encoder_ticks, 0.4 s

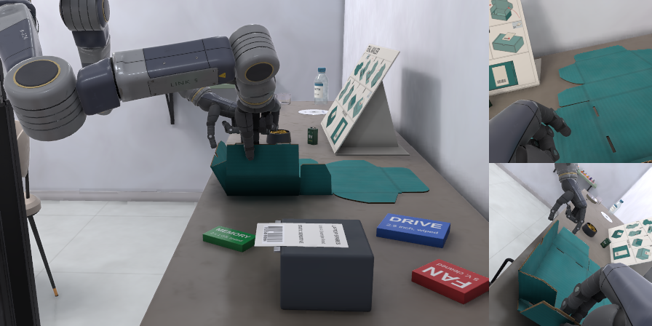R joints 46 65 -69 68 104 -85 -75, 518 -174 110, 0 18 -98, -3 98 18, 0, tips 14 40 125, 23 54 126, 6 55 125, -10 42 56, -22 41 51. L joints 95 36 -110 119 26 -52 47, 446 159 54, 17 -44 -88, -98 -17 -11, 49, tips 15 -3 124, 15 -90 126, 6 -43 74, -10 -40 66, -21 -39 60. Torso joints 623. Base. Camera 591 -1119 342, -8 96 -26, 100 8 -1
2569,2787,1261,2821,3236,1076,1196,0,14,40,125,23,54,126,6,55,125,-10,42,56,-22,41,51,3132,2458,792,3402,2344,1452,2588,49,15,-3,124,15,-90,126,6,-43,74,-10,-40,66,-21,-39,60,623,0,0,2048

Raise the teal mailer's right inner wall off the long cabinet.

2569,2787,1260,2822,3235,1077,1197,8,14,36,125,23,58,126,6,60,125,-10,42,56,-21,41,52,3132,2458,791,3402,2344,1452,2588,49,15,-3,124,15,-90,126,6,-43,75,-10,-40,66,-21,-39,60,623,0,0,2048
